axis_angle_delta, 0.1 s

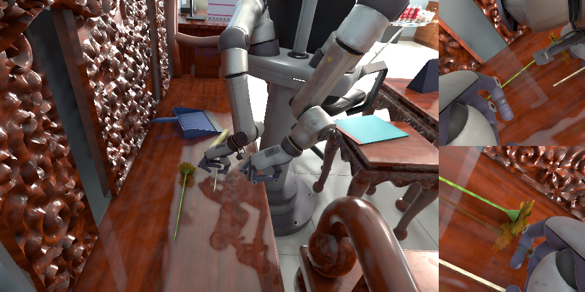R 427 -82 11, 0 -1 -100, 37 -93 1, 4, tips 17 33 113, 25 69 114, 6 36 98, -11 30 87. L 496 137 138, 0 0 -100, -60 80 0, 9, tips 17 -29 113, 25 -73 114, 5 -36 99, -11 -31 88. Camera 1071 358 679, -69 -45 -57, -58 82 5

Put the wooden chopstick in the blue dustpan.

right position: 0.0 0.1 -0.6; rotation: 0.81 -0.57 -0.11 0.5; gripper: 0.4; thumb: 0.0 0.0 0.0; index: 0.0 0.1 0.0; middle: 0.0 0.0 0.1; ring: 0.0 0.0 0.0
left position: 0.1 -0.1 0.0; rotation: 0.73 -0.26 0.63 0.1; gripper: 0.9; thumb: 0.0 0.1 0.0; index: 0.0 0.0 0.0; middle: 0.0 0.0 0.0; ring: 0.0 0.0 0.0
